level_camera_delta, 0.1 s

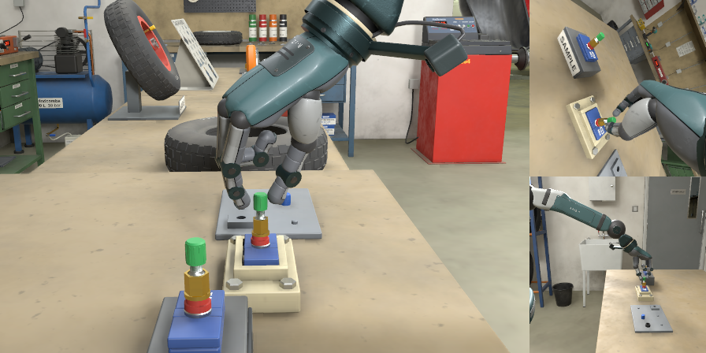R -5 154 508, -11 97 23, -92 -1 -40, 7, tips 16 31 124, 15 63 125, 7 43 71. Camera 240, 0 26 96, 100 1 0

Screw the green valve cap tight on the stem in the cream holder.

R501499498527467516501t500500500i500500500m500500502
